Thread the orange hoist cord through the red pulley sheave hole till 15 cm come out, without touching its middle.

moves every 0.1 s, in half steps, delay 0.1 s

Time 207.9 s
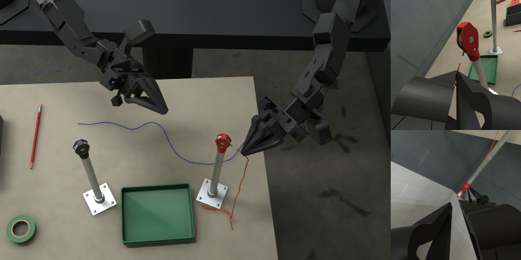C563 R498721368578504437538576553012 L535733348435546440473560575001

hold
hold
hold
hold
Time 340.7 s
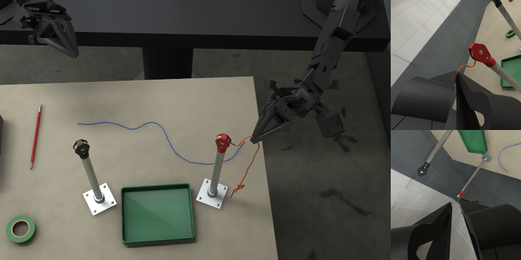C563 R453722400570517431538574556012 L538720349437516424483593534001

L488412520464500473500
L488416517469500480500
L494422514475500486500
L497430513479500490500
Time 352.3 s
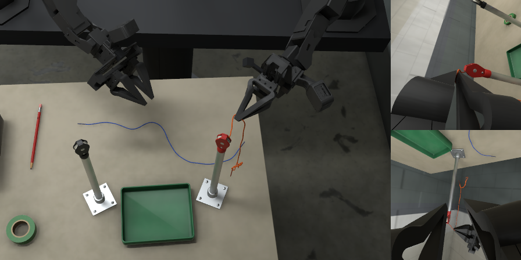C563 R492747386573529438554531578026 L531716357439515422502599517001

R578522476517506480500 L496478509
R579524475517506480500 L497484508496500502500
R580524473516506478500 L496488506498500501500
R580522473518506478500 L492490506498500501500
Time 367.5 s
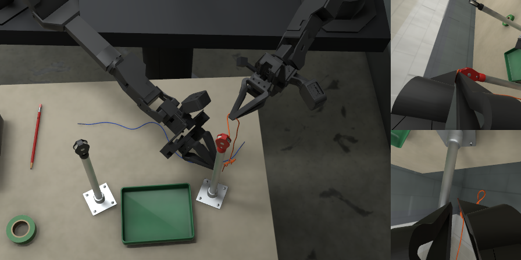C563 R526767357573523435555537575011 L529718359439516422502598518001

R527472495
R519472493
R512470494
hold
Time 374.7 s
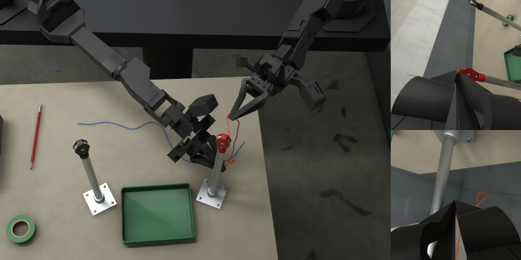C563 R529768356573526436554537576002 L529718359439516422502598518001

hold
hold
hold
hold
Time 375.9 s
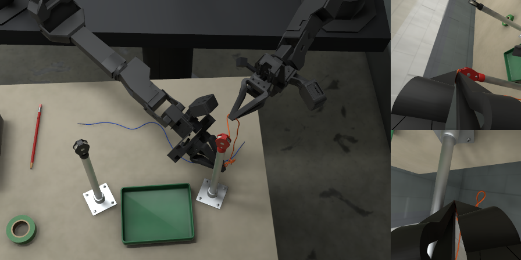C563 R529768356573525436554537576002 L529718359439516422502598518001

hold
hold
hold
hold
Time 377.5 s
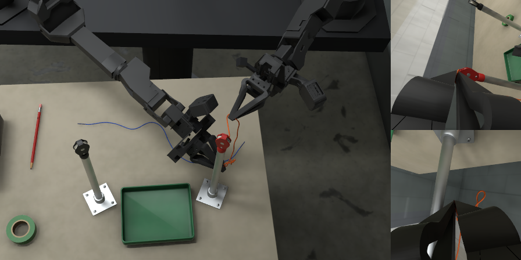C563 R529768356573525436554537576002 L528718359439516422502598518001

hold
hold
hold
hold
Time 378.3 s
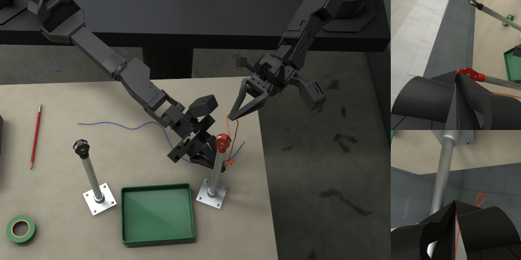C563 R529770356572527436554537576002 L528718359439516422502598518001

R492434529499498498500
R487426540502496499500
R483430547504498498500
R479442551504496498500
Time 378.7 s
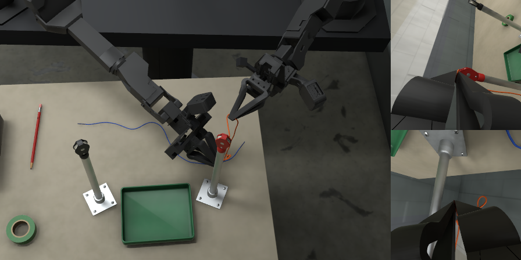C563 R526772361571533438551536578002 L528718359439516422502598518001

R478446554504496498500
R478442558503496496500
R479438560503496496500
R478436558500496496500
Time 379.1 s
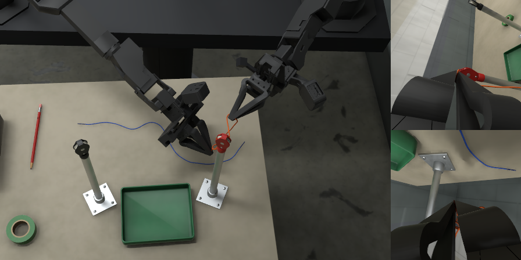C563 R522773371571539441549533581002 L528718359439516422502598518001

R479436556499496494500
R479436556499496494500
R480438557
R483436558498496492500
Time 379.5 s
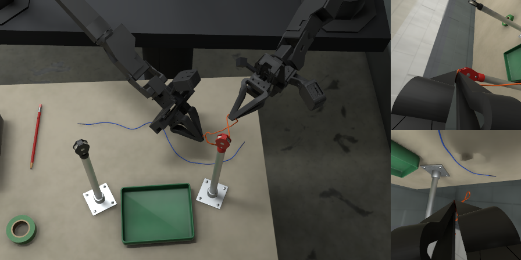C563 R518773379571542444547531583002 L528718359439516422502598518001

R484438557498496492500
R484440557500496491500
R484442557
R485444550496496493500
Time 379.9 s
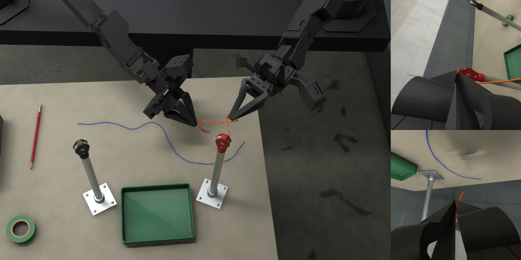C563 R514772389572543446546529584002 L528718359439516422502598518001

R488444542495496491500
R493446530
R496446518495498491500
hold
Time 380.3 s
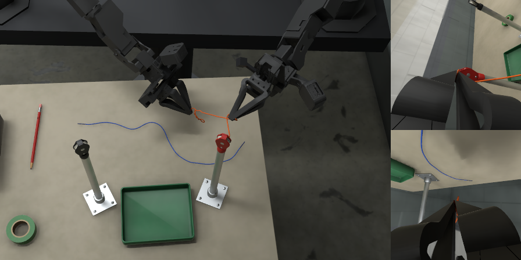C563 R512772394573544448544528585002 L528718359439516422502598518001

R503448505
hold
hold
hold
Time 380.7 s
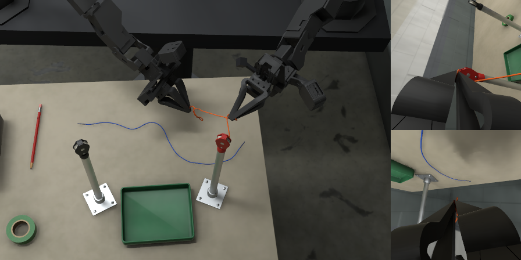C563 R511772395573544448544528585002 L528718359439516422502598518001

hold
hold
hold
hold
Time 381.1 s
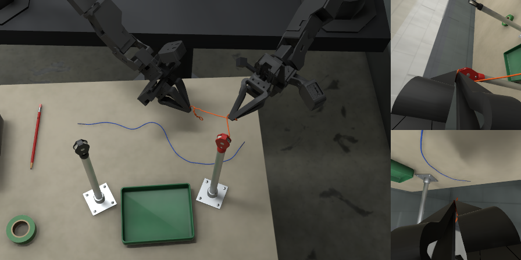C563 R512772395573544448544528585002 L528718359439516422502598518001

hold
hold
hold
hold
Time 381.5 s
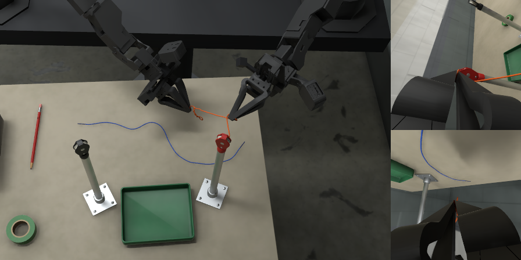C563 R512772395573544448544528585002 L528718359439516422502598518001

R507448501
hold
hold
hold
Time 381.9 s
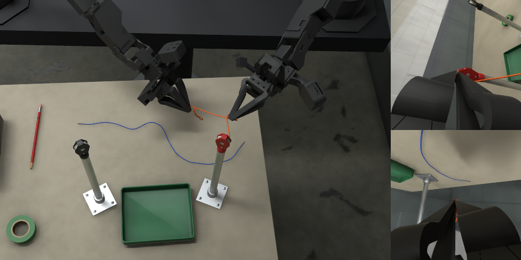C563 R512772395573544448544528585002 L528718359439516422502598518001

hold
hold
hold
hold
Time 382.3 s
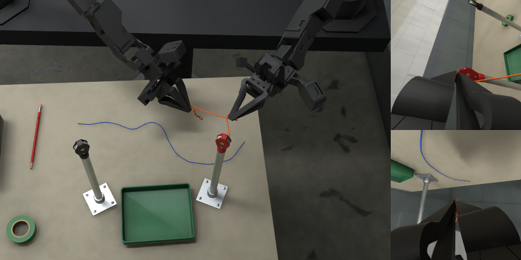C563 R512772395573544448544528585002 L528718359439516422502598518001

hold
hold
hold
hold
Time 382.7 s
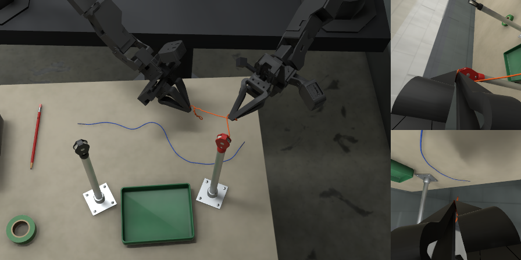C563 R512772395573544448544528585002 L528718359439516422502598518001

hold
hold
hold
hold
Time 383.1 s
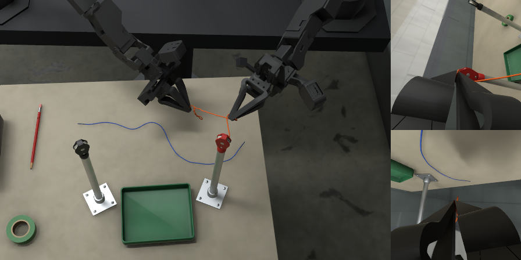C563 R512772395573544448544528585002 L528718359439516422502598518001

hold
hold
hold
hold
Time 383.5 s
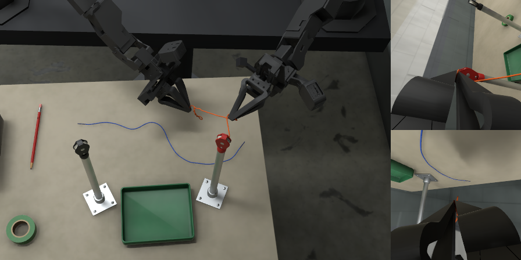C563 R512772395573544448544528585002 L528718359439516422502598518001

hold
hold
hold
R507448505499502489500
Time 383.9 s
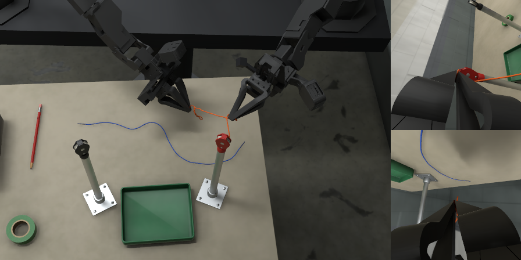C563 R512772395573544448544528585002 L528718359439516422502598518001

R509450513505504488500
R508454529504500491500
R507458546504494498500
R508462556499490503500
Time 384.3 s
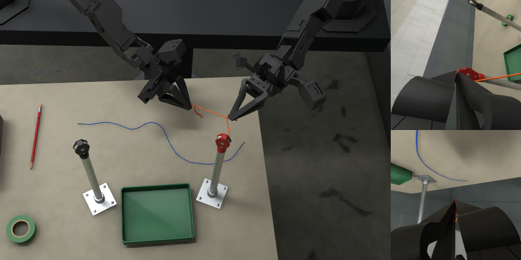C563 R512772398573545449545524586002 L528718359439516422502598518001

R508464561496486506500
R507466562495486507500
R506466560497486508500
R505466558497486508500
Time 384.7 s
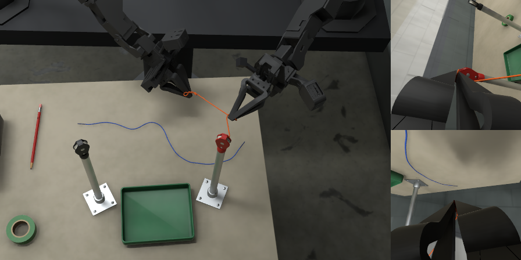C563 R512773408573551455536527589002 L528718359439516422502598518001

R507468557499486507500
R505470558496484506500
R507470557496484506500
R506468551496486505500
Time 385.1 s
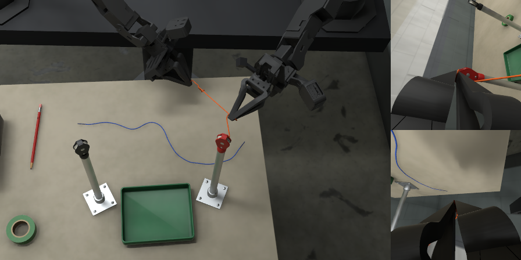C563 R512775416572557461528528592002 L528718359439516422502598518001

R507466544495488503500
R506464533496490500500
R506462520
R504460512
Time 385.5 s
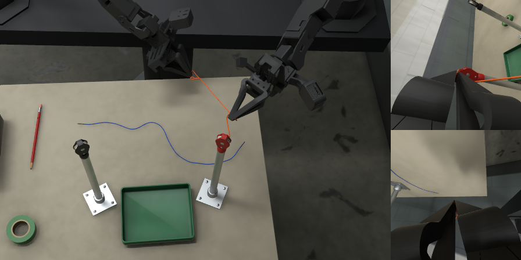C563 R513776422572560464521530593002 L528718359439516422502598518001

hold
hold
hold
hold
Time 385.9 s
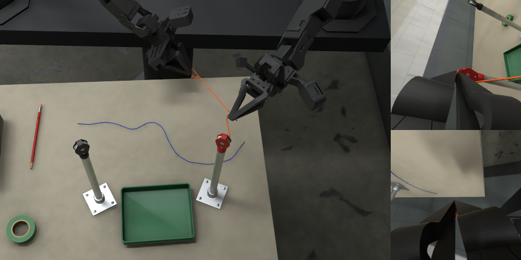C563 R513776423572560465521530593002 L528718359439516422502598518001

hold
hold
hold
hold
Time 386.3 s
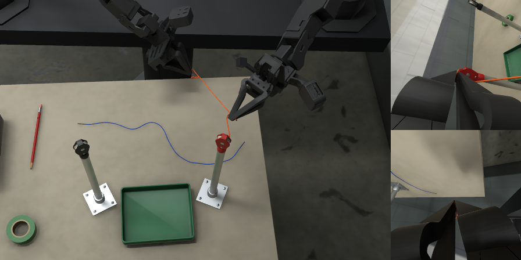C563 R512776423572560465521530593002 L528718359439516422502598519001

hold
hold
hold
hold
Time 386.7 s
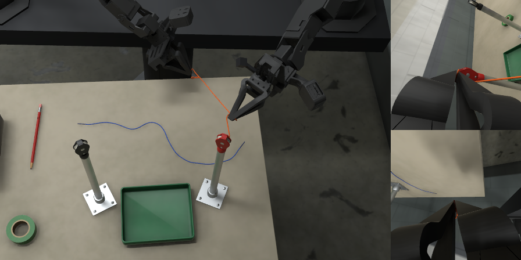C563 R512776423572560465521530593002 L528718359439516422502598519001

hold
hold
hold
hold
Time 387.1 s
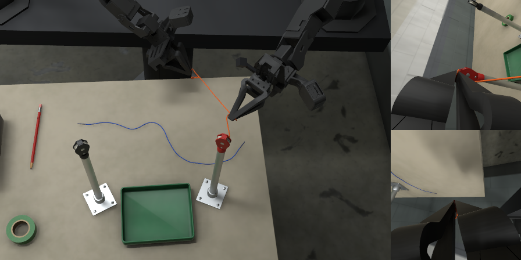C563 R512776423572560465521530593002 L528718359439516422502598519001

hold
hold
R507460501
hold
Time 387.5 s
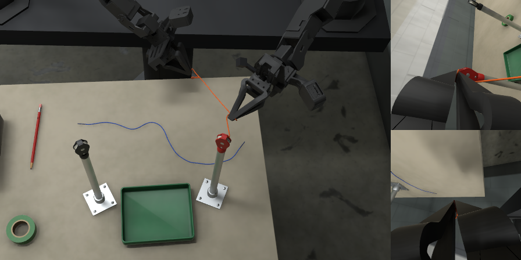C563 R512776423572560465521530593002 L528718359439516422502598519001

hold
hold
hold
hold
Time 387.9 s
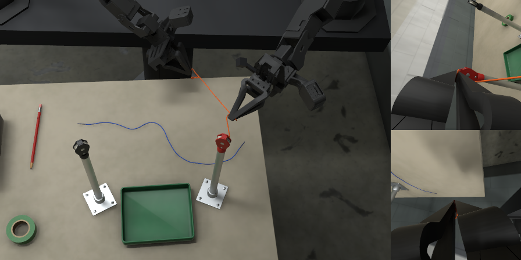C563 R512776423572560465521530593002 L528718359439516422502598519001

hold
hold
hold
hold
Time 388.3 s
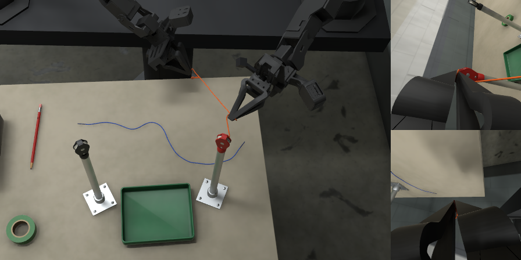C563 R512776423572560465521530593002 L528718359439516422502598519001

hold
hold
hold
hold
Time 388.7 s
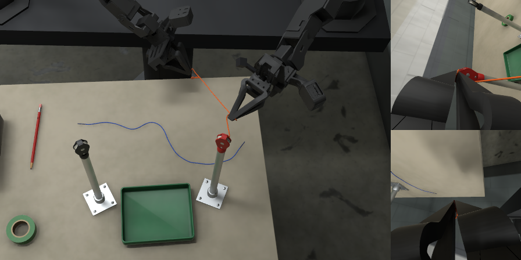C563 R512776423572560465521530593002 L528718359439516422502598519001

hold
hold
hold
hold
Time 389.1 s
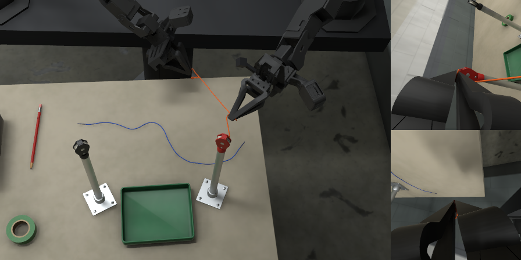C563 R512776423572560465521530593002 L528718359439516422502598519001

R507460501
hold
hold
hold
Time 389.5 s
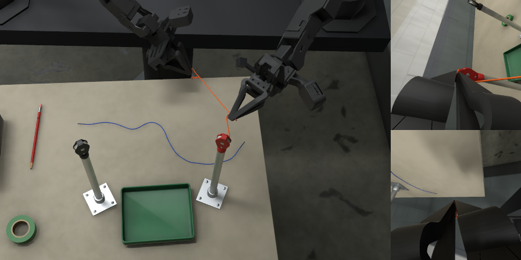C563 R512776423572560465521530593002 L528718359439516422503598519001

hold
hold
hold
hold
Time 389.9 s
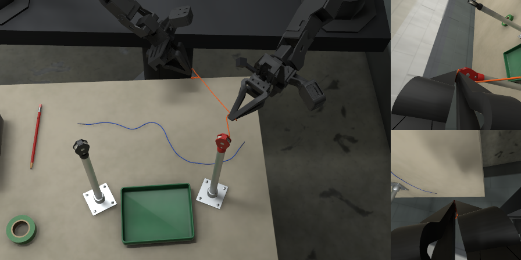C563 R512776423572560465521530593002 L528718359439516422503598519001

hold
hold
hold
hold
